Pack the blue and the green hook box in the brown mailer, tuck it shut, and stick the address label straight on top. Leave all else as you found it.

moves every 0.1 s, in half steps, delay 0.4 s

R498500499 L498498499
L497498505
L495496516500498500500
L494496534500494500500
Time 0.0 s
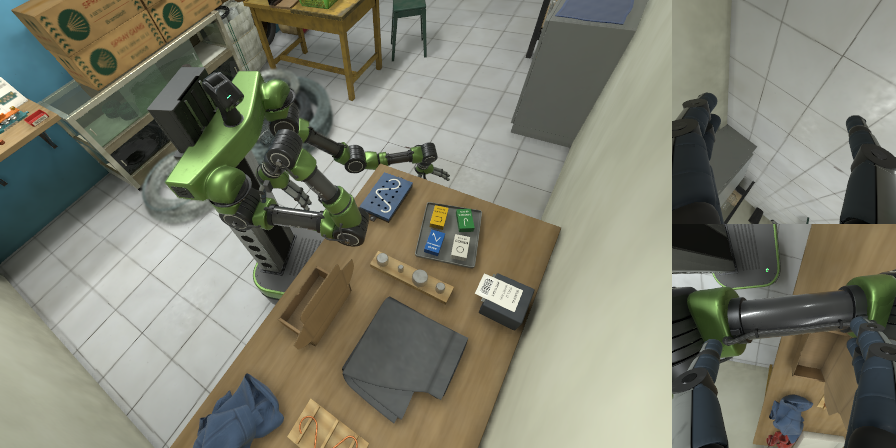C555 R426692406500600500597500475126t500425646i512574647m488574647e474715394 L571843540547588505414545526126t500575645i512426647m488426647e473777528

L492496549501490498500
L492496553501490498500
L493496547501490498500
L495496532
L497496517
hold
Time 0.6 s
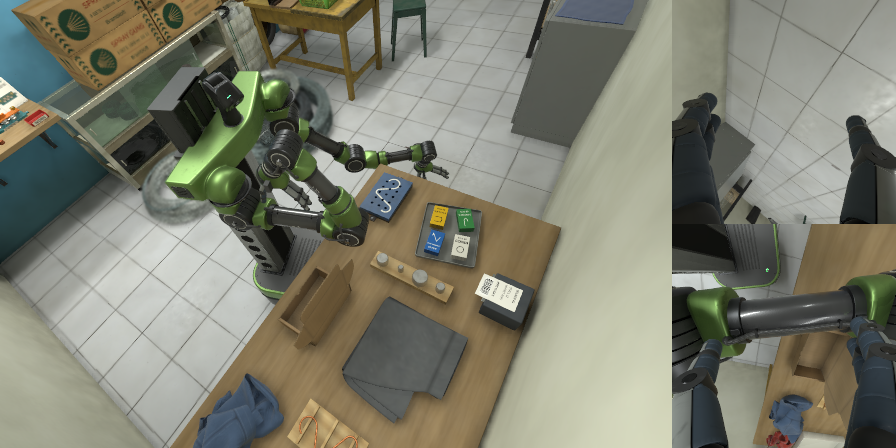C555 R426692406500600500597500475126t500425646i512574647m488574647e473715394 L570843545547588506414545523126t500575645i512426647m488426647e473777530

hold
hold
hold
hold
L497496498
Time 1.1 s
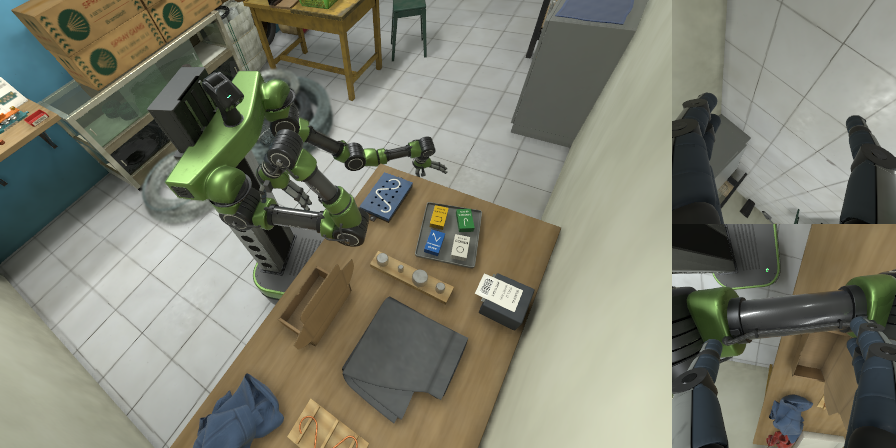C555 R426692406500600500597500475126t500425646i512574647m488574647e473715394 L569842551548588508413545520126t500575645i512426647m488426647e473777532

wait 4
R497496501 L497494501
R496488500e500492500 L497486501e503486502
R496476500e500480500 L497474501e503474502
R497462498e498466499 L500460500e504458500
R498450499e500456500 L498448499e504450500
R498438499e500444500 L498438499e503444499
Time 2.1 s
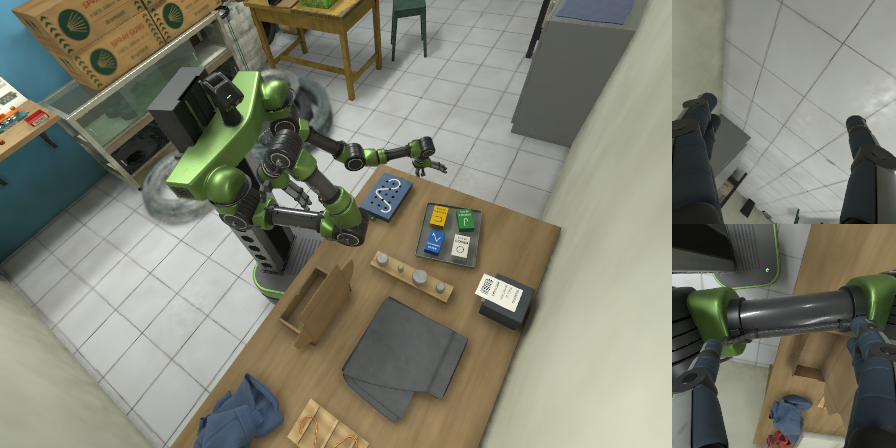C555 R426691406500600500597500475126t500425646i512574647m488574647e474715394 L569842550548588508413545520126t500575645i512426647m488426647e472777532

R497432501e500436500 L498430499e502442501
R497436501e500438500 L498434499e502442501
R496440500e500444500 L498438499e503442502
R498444499e500448500 L498442499e504442500
R498446499e500450500 L498444499e504442500
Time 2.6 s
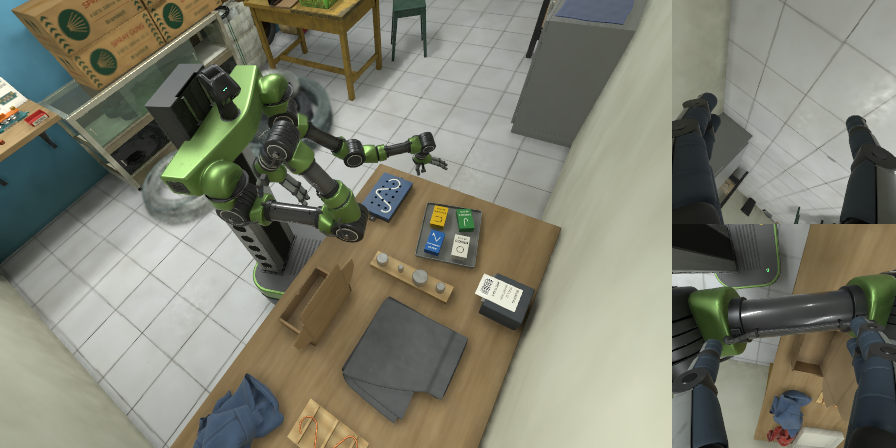C555 R426682406500600500597500475126t500425646i512574647m488574647e474704394 L569833551548588508413545520126t500575645i512426647m488426647e472768532

R498446499e500450500 L497444501e503442502
R497444498e500448500 L497442501e503442502
R496446500e500450500 L497444501e503442502
R496446500e500448500 L498442499e504442500
R497446501e500450500 L498442499e504442500
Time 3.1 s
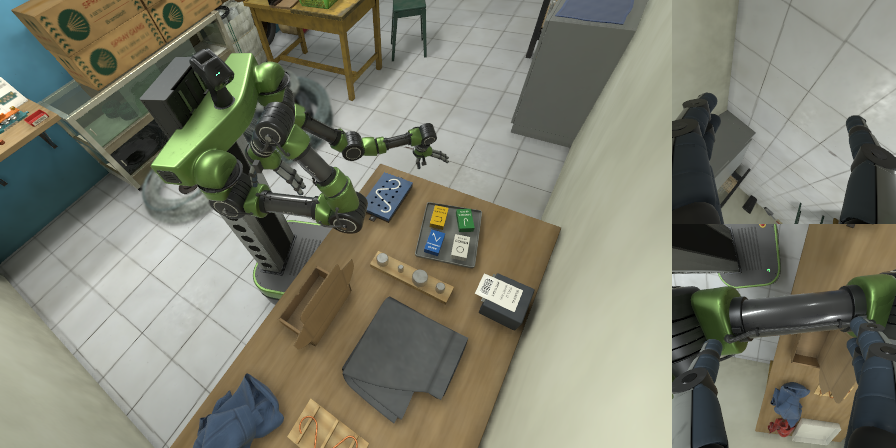C555 R426670406500600500597500475126t500425646i512574647m488574647e474693394 L569821550548588508413545520126t500575645i512426647m488426647e472757532

R498444499e500448500 L498442499e504442500
R498444499e500448500 L498444499e504442500
R497446498e500450500 L498446499e504442500
R497446498e500450500 L498446499e504442500
R497446498e500450500 L498442499e504442500
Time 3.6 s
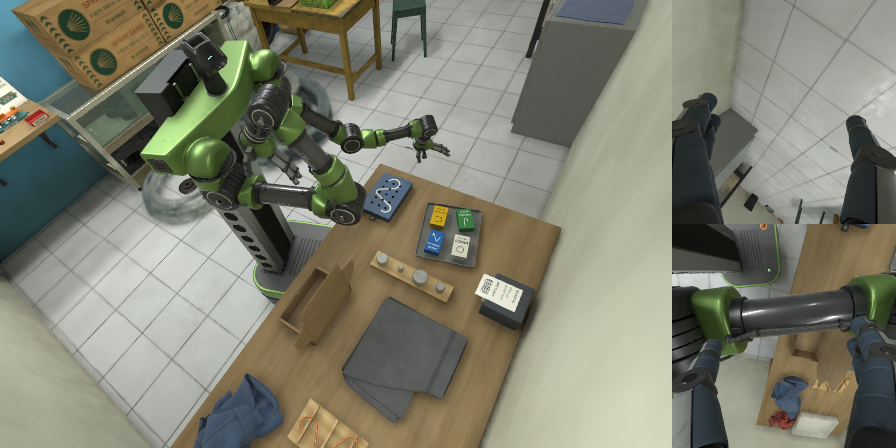C555 R426659406500600500597500475126t500425646i512574647m488574647e474681394 L569809551548588508413545520126t500575645i512426647m488426647e472745532

R497446501e500450500 L497444501e504442500
R497448501e500452500 L497444501e504442500
R497452501e500458500 L497452501e504442500
R497462498e498466499 L498460499e506444501
R497474498 L498472499e506460501
